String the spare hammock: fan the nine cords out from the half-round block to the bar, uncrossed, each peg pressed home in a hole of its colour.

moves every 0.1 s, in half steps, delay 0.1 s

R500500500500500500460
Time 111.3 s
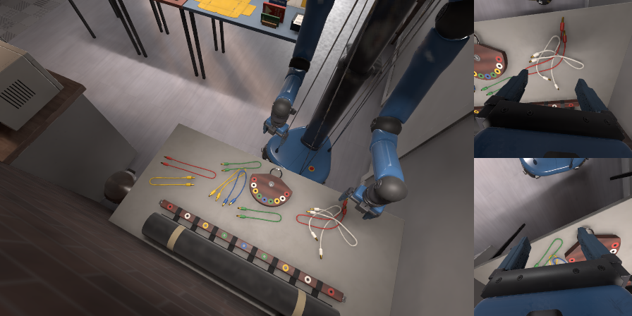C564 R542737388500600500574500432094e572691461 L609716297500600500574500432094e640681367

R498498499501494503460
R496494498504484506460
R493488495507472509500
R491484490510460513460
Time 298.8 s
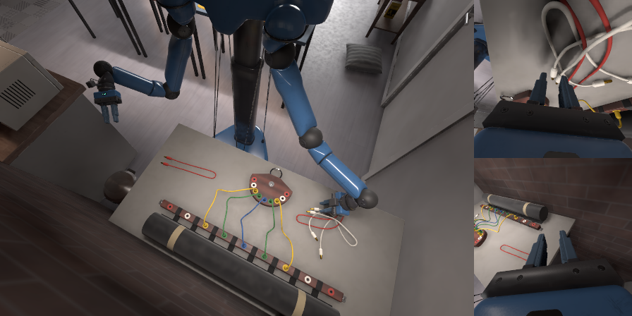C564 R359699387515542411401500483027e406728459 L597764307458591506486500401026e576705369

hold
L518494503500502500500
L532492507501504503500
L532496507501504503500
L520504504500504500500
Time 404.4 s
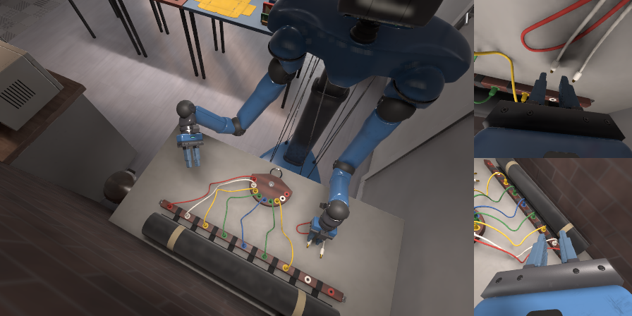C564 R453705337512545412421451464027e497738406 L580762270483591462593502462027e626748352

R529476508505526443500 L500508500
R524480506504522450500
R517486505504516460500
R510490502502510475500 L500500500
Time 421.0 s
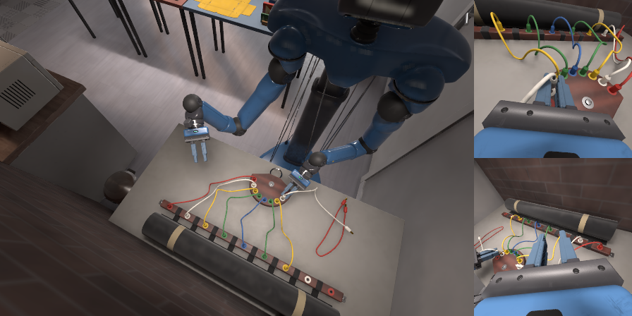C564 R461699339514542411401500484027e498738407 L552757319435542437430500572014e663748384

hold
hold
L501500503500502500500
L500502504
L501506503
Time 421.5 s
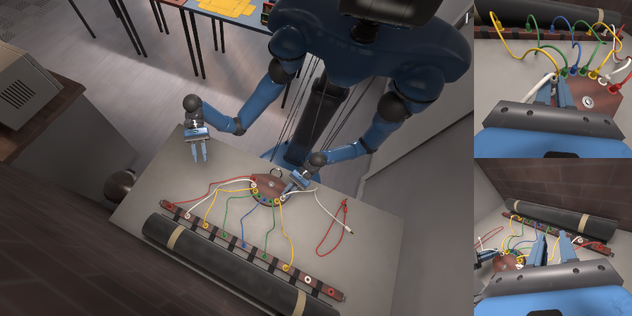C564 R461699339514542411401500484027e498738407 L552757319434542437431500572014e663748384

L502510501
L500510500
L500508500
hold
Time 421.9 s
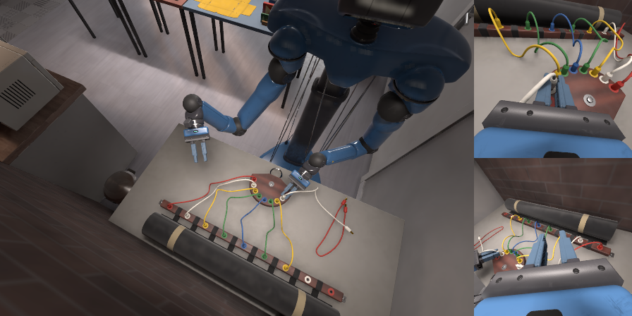C564 R461699339514542411401500484027e498738407 L552759319434542437431500572014e664748385

hold
hold
L500512500501490498500
L500522500501486498500
L501528503503506499500
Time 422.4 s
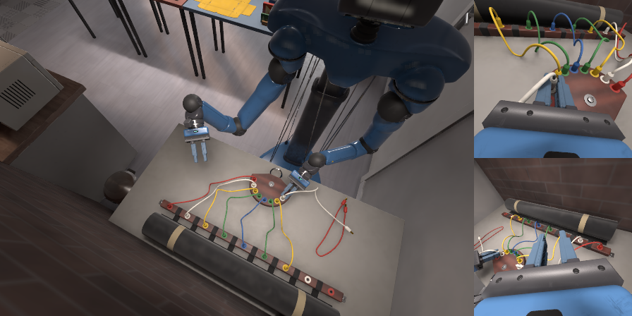C564 R461699339514542411401500484027e498738407 L552760319436542435429500570014e664748384

L501530503505526498500
L503530503506508496500
L503526503504478495500
L503524503505488493500
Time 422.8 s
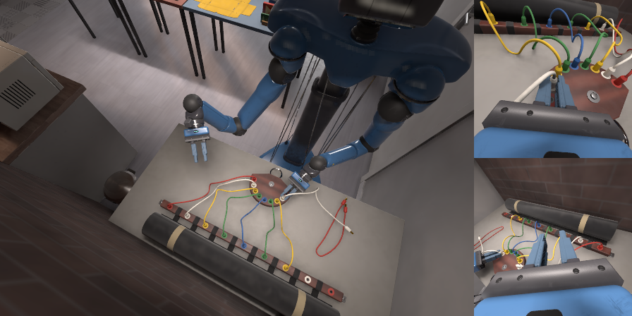C564 R461699339514542411401500484027e498738407 L552763319432541439433500574014e665747386

L503524503507514494500
L503514503506514496500
L503504503503500497500
L503500503
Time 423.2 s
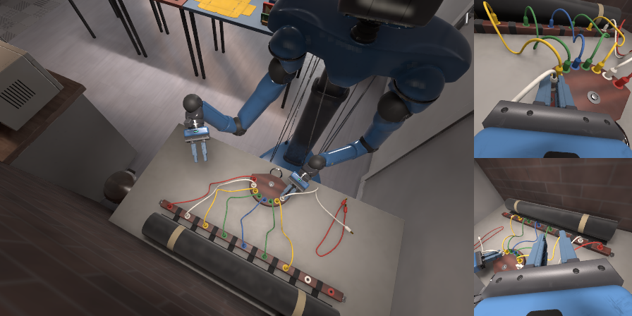C564 R461699339514542411401500484027e498738407 L552763319433541438432500574014e665747385

L503500503501498498500
hold
hold
L503498503
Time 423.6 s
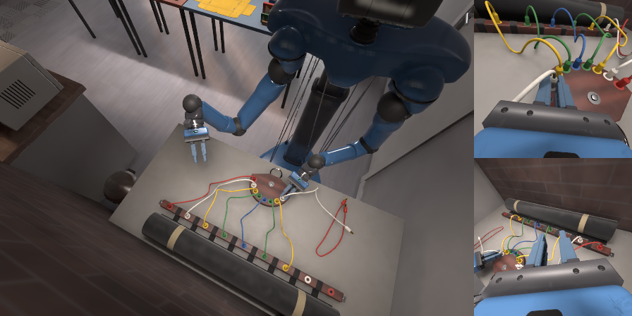C564 R461699339514542411401500484027e497738407 L552763319434542437431500572014e664748385

L503496503
L503494503
hold
hold
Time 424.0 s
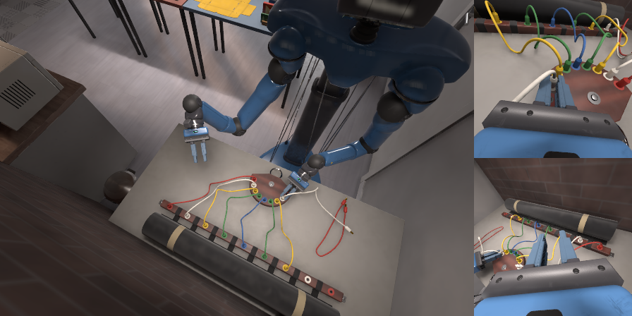C564 R460699339514542411401500484027e497738407 L552763319435542437431500572014e664748385

L503494503500500500513
hold
hold
hold
hold
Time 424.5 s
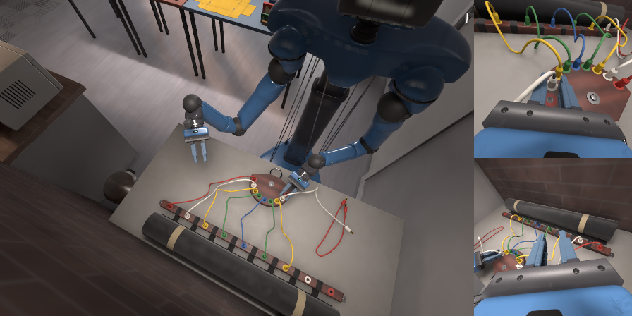C564 R461699339514542411401500484027e498738407 L552763319435542437431500572027e664748385

hold
L508496508
L522488520
L540478539
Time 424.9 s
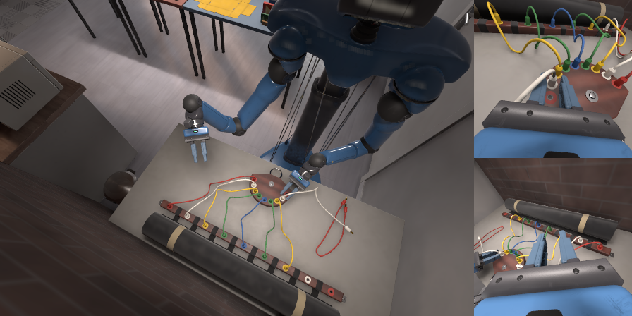C564 R461699339514542411401500484027e498738407 L553762321435542437431500572027e665747385

L557468555
L544450534498496510500
L506426481496490524500
L485418433494480530500
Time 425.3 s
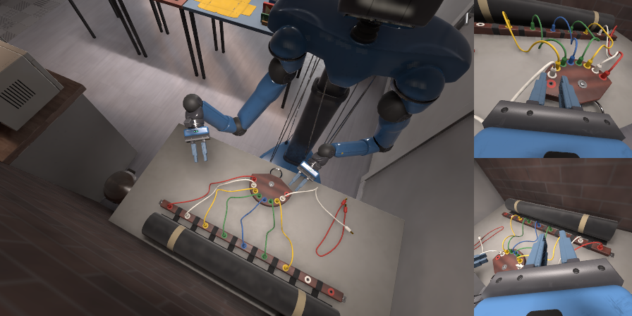C564 R461699339514542410401500484027e498738407 L562753328434538436430497571027e678743384

L493428405494472530500
L514446393496466524500
L535462384499460517500
L555482387505456513500
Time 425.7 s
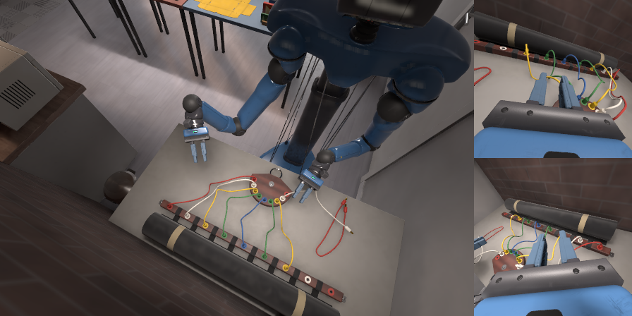C564 R460699339514542411401500484027e498738407 L563738307444523421417484554027e667747388

L572502394510452507500
L586520406517448501500
L597532422523448497500
L603540442527448494500
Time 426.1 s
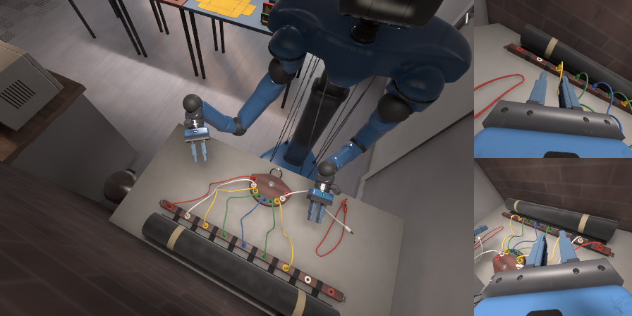C564 R461699339514542411401500484027e498738407 L579740285474530408405477519027e654750386

L607544459528448495500
L607546474530448496500
L607546489531448494500
L602546505533448495500
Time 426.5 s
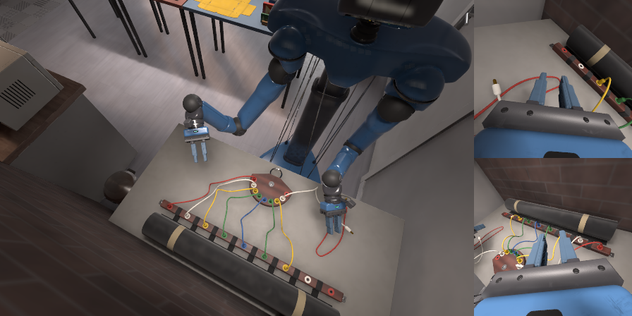C564 R461699339514542411401500484027e498738407 L602749277510550414405480478027e646751383

L597546518533448495500
L582542527530454496500
L562536533528464497500
L542528529521476496500
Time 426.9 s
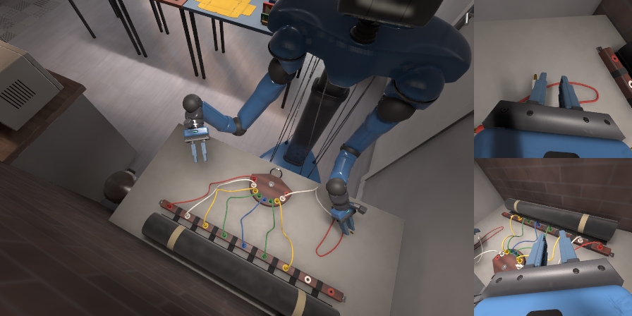C564 R461699339514542411401500484027e498738407 L622758281539566436418492443027e642752378

L524522519515486496500
L512516512
L505510504503498497500
L501504503
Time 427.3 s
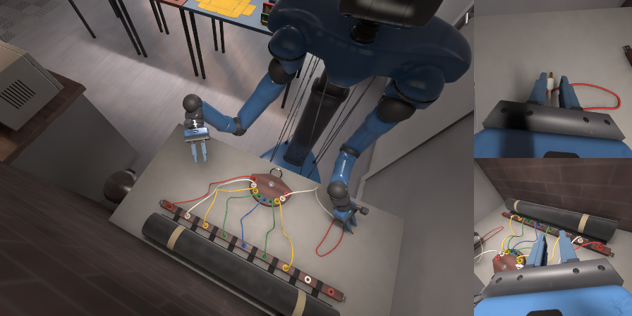C564 R461699339514542411401500484027e498738407 L626762284546571446424499435027e641752377

hold
hold
hold
L510504491499492502500
L516508483501486503500
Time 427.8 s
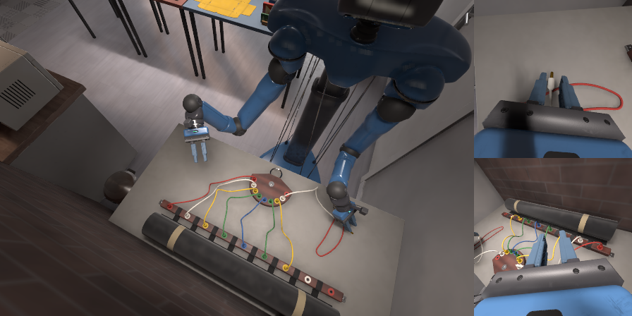C564 R461699339514542411401500484027e498738407 L626763284546570446424500435027e641752377

L512516488502490501500
L503520497
L501524503
L499524502
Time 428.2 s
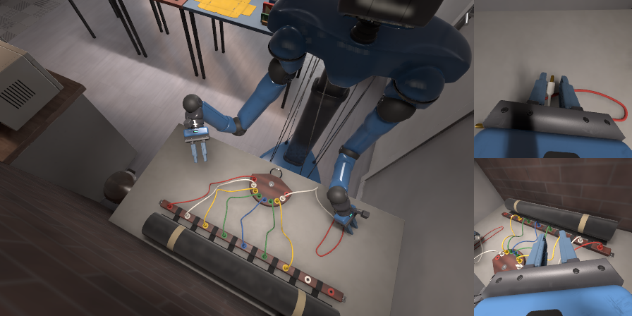C564 R461699339514542411401500484027e498738407 L629766282549571450429500430027e640752375

L500520500
L500512500
L500506500
hold
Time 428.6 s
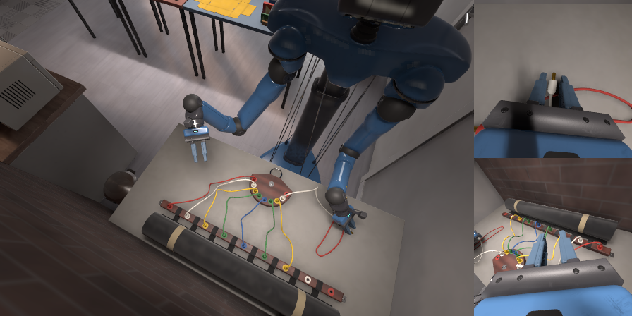C564 R461699339514542411401500484027e498738407 L629770282549571450428500430027e640752377

hold
hold
L500500500500500500473
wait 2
L500498500
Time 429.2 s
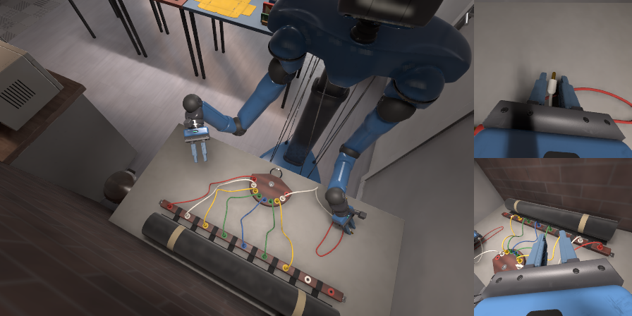C564 R461699339514542411401500484027e498738407 L629771282549571450428500430027e640752377

hold
hold
hold
hold
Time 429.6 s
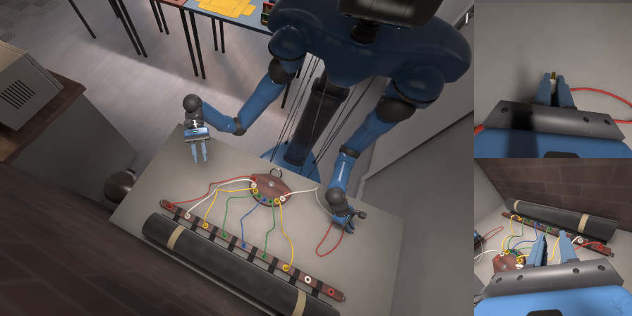C564 R461699339514542411401500484027e498738407 L629771282549571450428500430014e640752377

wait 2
L500492500
L501482498
L507482483
L512488468
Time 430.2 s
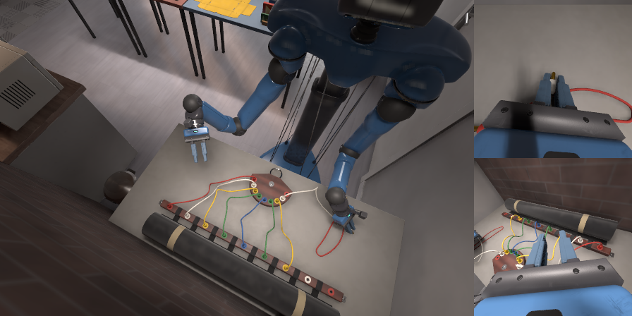C564 R461699339514542411401500484027e498738407 L629769282549571450428500430014e640752376

L512500462
L511510464
L507514479
L502514494
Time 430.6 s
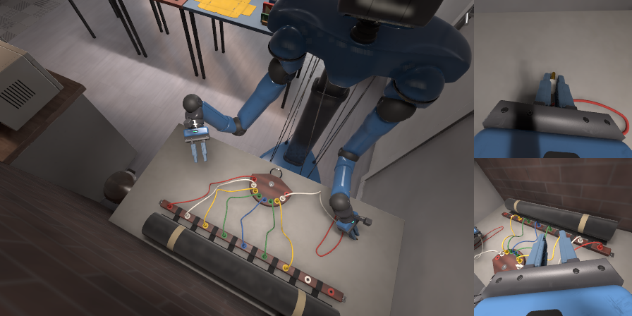C564 R461699339514542411401500484027e498738407 L631769274549571450429500430014e637752371

L499508502
hold
L500500500
hold
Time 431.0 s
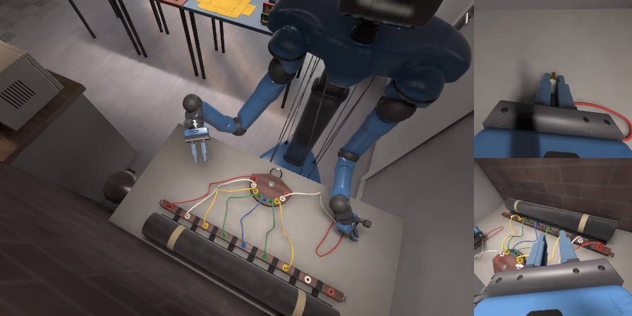C564 R461699339514542411401500484027e498738407 L631770274549571450428500430014e638752372

hold
hold
L500500500500500500513
hold
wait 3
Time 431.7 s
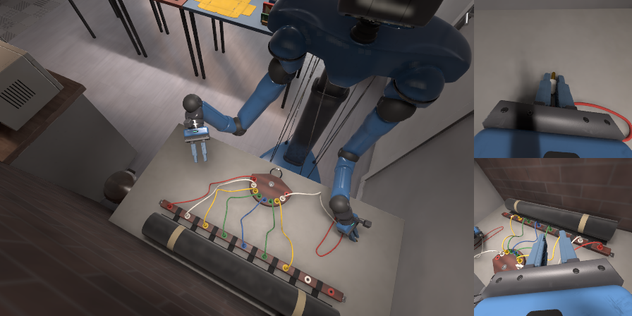C564 R461699339514542411401500484027e498738407 L631771274549571450428500430016e637752371

hold
hold
hold
L498490504
L494472508
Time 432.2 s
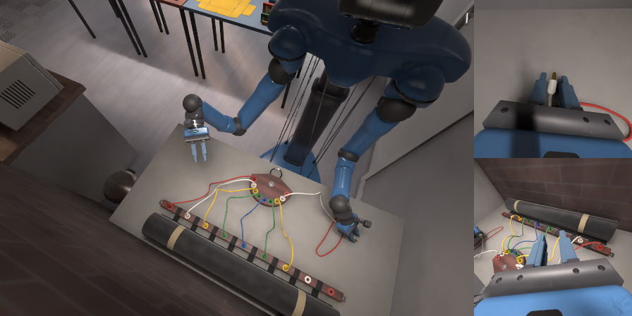C564 R461699339514542411401500484027e498738407 L631771274549571450428500430027e637752371

L492464509
L492466508
L494476504
L497490503
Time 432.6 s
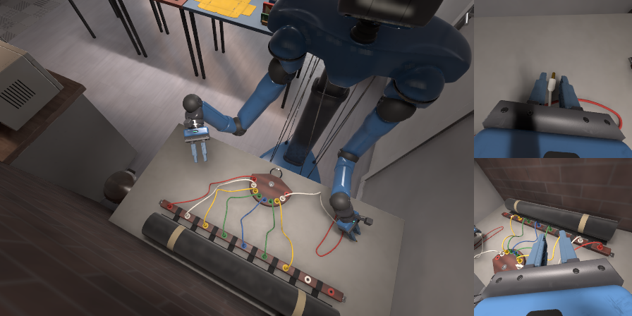C564 R461699339514542411401500484027e498738407 L630764275549571450428500430027e637751370

hold
hold
hold
L501518498500502500500
L499536497498504499500
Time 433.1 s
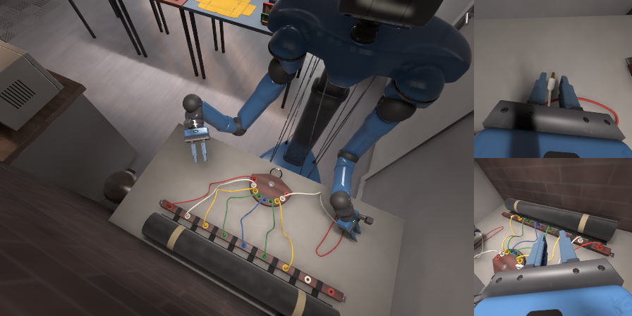C564 R461699339514542411401500484027e498738407 L629763276549571450428500430027e636751370

L498536499
L500528500
L500520500
L500512500
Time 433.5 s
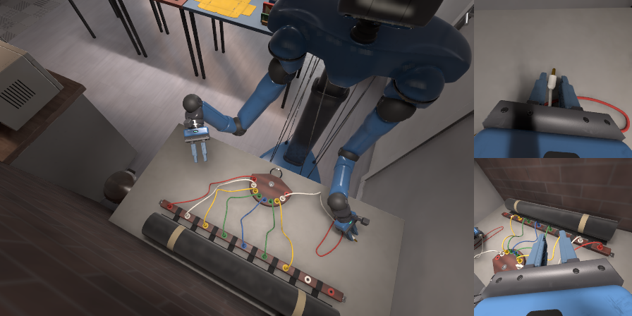C564 R461699339514542411401500484027e498738407 L629770275549570448427500431027e638752373

hold
L500502500
L500500500
hold
L500500500500500500473
hold
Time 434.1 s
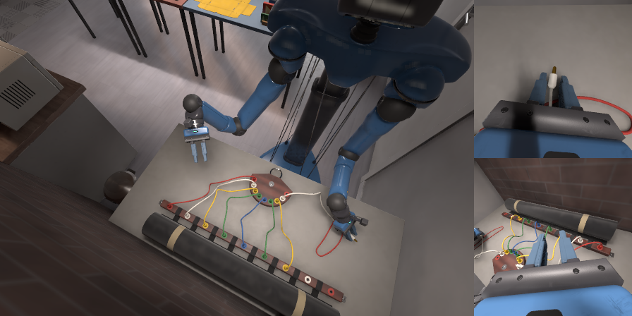C564 R461699339514542411401500484027e498738407 L629772275549570448427500431027e638752373

hold
hold
hold
hold
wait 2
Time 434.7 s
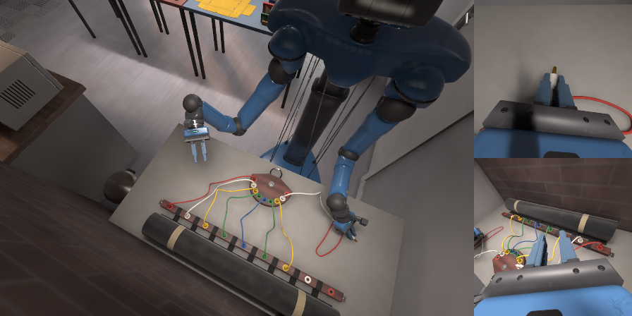C564 R461699339514542411401500484027e498738407 L629772275549570448427500431014e638752373

hold
L497478497500500504500
L488456493501498513500
L473450482503492528500
L459456469505486544500
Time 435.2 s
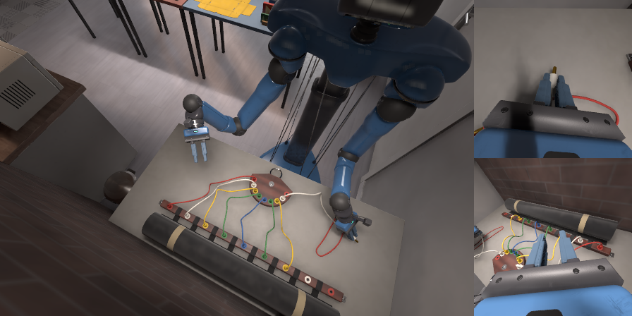C564 R461699339514542411401500484027e498738407 L627766274544574449428495430014e637751371

L444464458508482553500
L434470450509480556500
L428476445510478557500
L424478443512478558500
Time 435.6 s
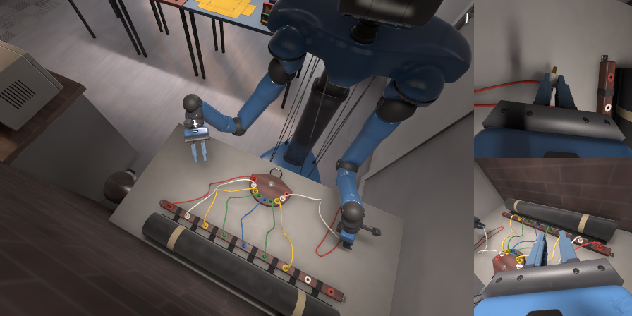C564 R461699339514542411401500484027e498738407 L614758264517589458446473420014e630749354

L423480441512476558500
L423482441515474556500
L422484443517474555500
L424486443518474554500
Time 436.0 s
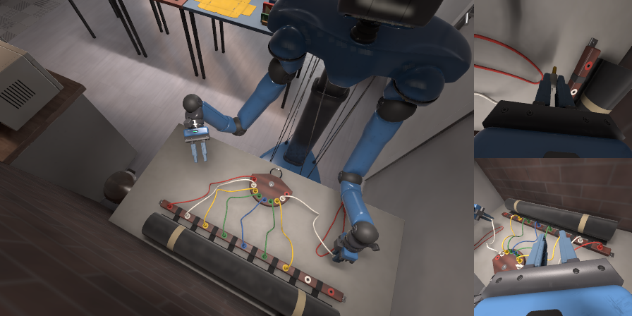C564 R461699339514542411401500484027e498738407 L597754251484594469476466409014e627742336

L426488444521474553500
L429490448523474553500
L436496451525474554500
L443504456524476550500
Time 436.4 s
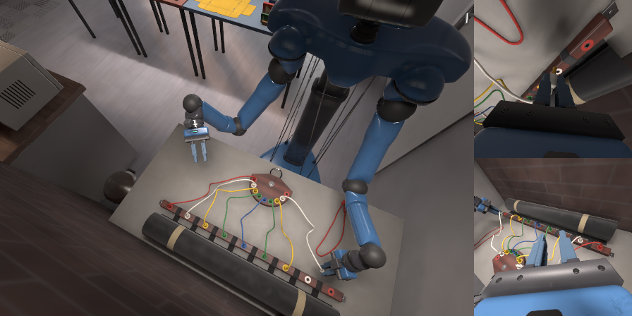C564 R461699339514542411401500484027e498738407 L581752239453586478506479402014e626735324

L455514468521480542500
L468520478518484534500
L483524488511490520500
L493524495503496508500
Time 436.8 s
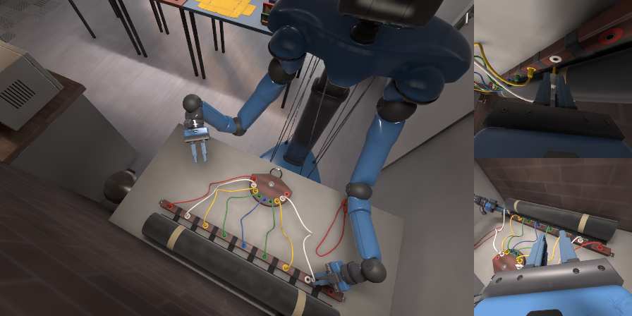C564 R461699339514542411401500484027e498738407 L572754233433572483523499403014e627731319

L498518499
L500510500
hold
hold
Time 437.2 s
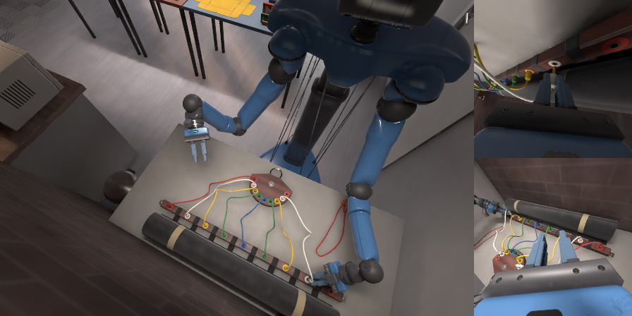C564 R461699339514542411401500484027e498738407 L572758232432571483524500403014e628731319

hold
L501504503
L501508503
L499510502
L500510500
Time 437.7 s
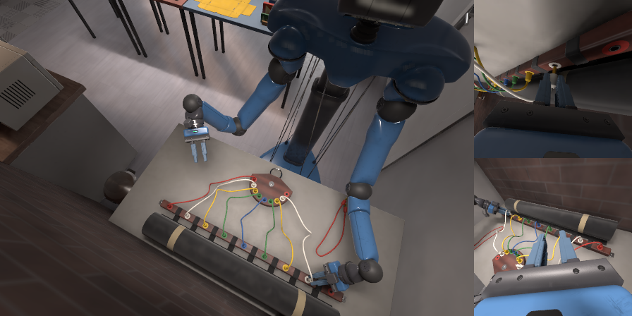C564 R461699339514542411401500484027e498738407 L572759232432571483524500403014e628732319

L500510500
L502508501
L502506501
L502504501503500499500
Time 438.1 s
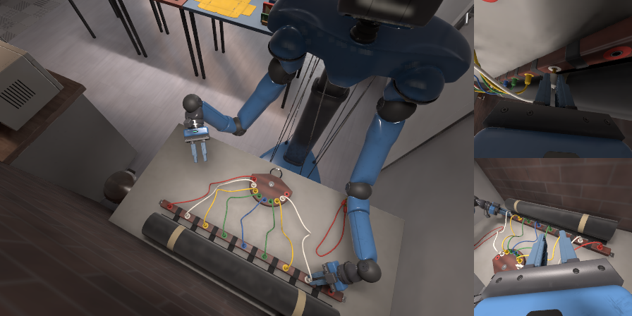C564 R461699339514542411401500484027e498738407 L571760232431571483524500403014e628732320

L502502501
hold
L502504501501498498500
L501512503501490498500
